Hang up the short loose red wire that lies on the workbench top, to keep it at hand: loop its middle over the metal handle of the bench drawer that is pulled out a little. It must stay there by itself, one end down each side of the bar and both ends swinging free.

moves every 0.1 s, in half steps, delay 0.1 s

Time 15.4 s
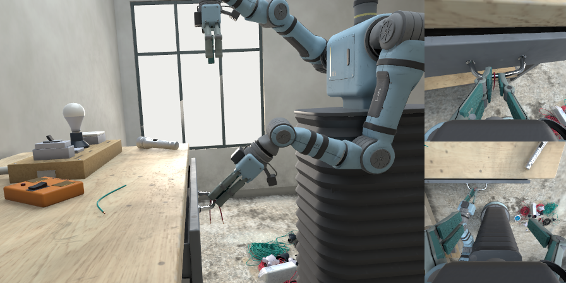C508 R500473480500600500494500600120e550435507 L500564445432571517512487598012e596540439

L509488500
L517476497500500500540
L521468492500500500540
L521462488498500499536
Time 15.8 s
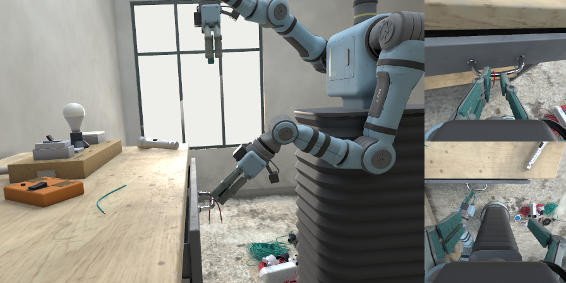C508 R500473480500600500494500600120e550435507 L502561445432571517512487598024e598541439

L520450474495500496500
L521438459494500493500
L519434449492500490500
L516438446490502489500
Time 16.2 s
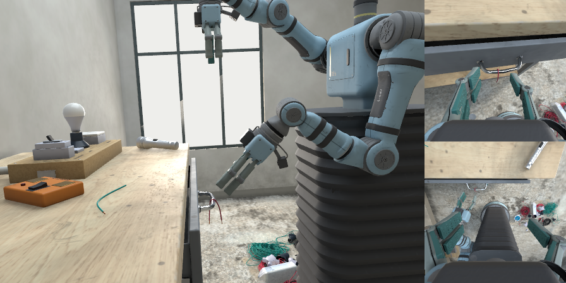C508 R500473480500600500494500600120e550435507 L507549438434574515512490599060e594540430

L513448451492502490500
L510460463493500490500
L505476478
hold
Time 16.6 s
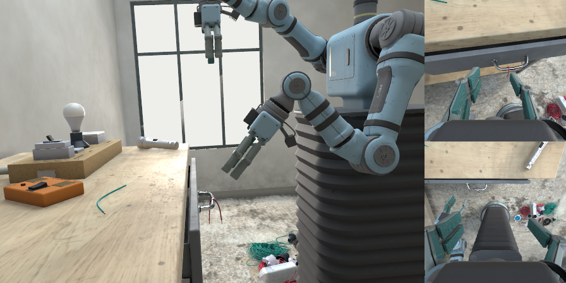C508 R500473480500600500494500600120e550435507 L510539429439579511512495599060e587536420

hold
hold
hold
hold
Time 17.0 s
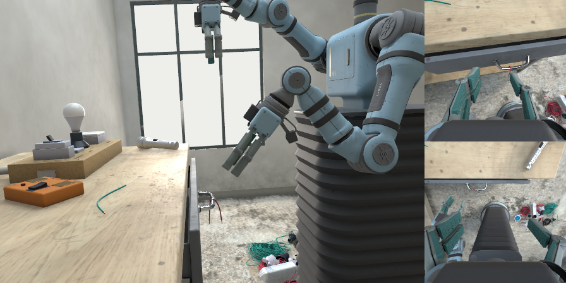C508 R500473480500600500494500600120e551435507 L510539428439579511512495599060e587536420

hold
hold
hold
hold
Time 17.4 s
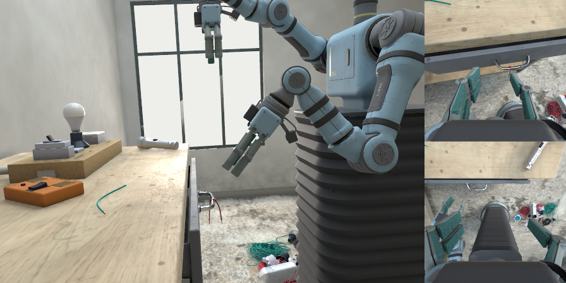C508 R500473480500600500494500600120e551435507 L510539428439579511512495599060e587536420

done
